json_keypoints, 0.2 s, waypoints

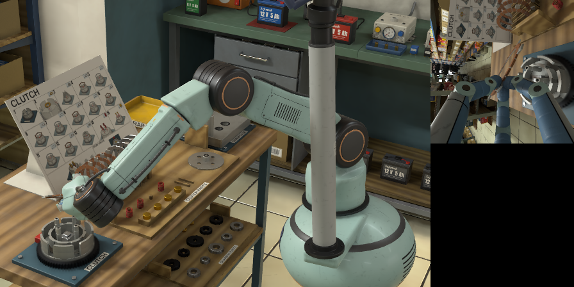R 449 413 189, 71 -55 -44, -25 38 -89, 1, tips 0 -9 147, 6 5 146, -6 5 146. Base. Camera -481 1501 1049, 41 -79 -46, -88 -48 3
{"arm": {"points": [363.4, 478.9, 241.1, 451.4, 409.1, 197.8, 446.3, 417.0, 179.5], "thumb": [0.0, -9.0, 147.1], "index": [6.4, 5.0, 146.1], "middle": [-5.7, 5.3, 145.9]}, "base": [0.0, 0.0, 0.000]}

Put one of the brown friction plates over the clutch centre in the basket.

{"arm": {"points": [345.0, 485.5, 160.9, 446.7, 423.6, 142.6, 443.1, 426.7, 123.2], "thumb": [0.0, 2.2, 141.3], "index": [-3.3, -2.6, 139.5], "middle": [4.2, -2.3, 139.3]}, "base": [0.4, 0.6, 0.001]}
